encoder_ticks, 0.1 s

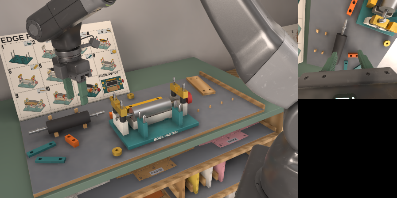R joints -5 50 67 0 64 104, 659 -18 953, 0 0 -100, -99 17 0, 54. Torso joints 486. Base. Camera 122 483 1319, 44 -76 -48, -87 -49 -4
1997,2613,2810,2047,2771,3234,54,486,0,0,2048

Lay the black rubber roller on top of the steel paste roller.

1992,2663,2752,2049,2773,3403,54,486,0,0,2048
